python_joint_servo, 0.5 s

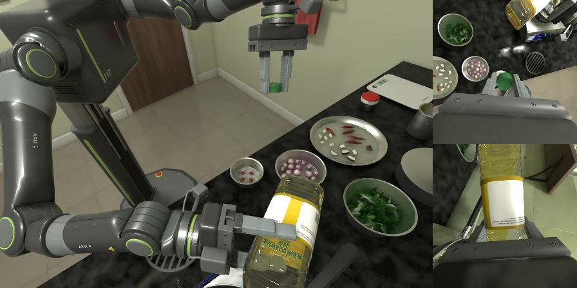R joints 15 53 92 41 -21 88, 669 -496 299, 100 2 -9, 8 24 97, 74. L joints 94 -13 26 36 -97 159, 645 -178 372, 0 -41 -91, -87 -45 20, 35. Torso joints 775. Camera 643 -629 664, -22 66 -72, 97 20 -12
right.servo_j([0.255, 0.916, 1.613, 0.724, -0.366, 1.530])
right.gripper.move(0.074)
left.servo_j([1.646, -0.228, 0.449, 0.623, -1.690, 2.778])
left.gripper.move(0.035)
torso.move(0.775)

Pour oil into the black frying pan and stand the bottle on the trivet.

right.servo_j([0.253, 0.917, 1.616, 0.721, -0.359, 1.542])
right.gripper.move(0.064)
left.servo_j([1.639, -0.228, 0.461, 0.621, -1.696, 2.782])
left.gripper.move(0.027)
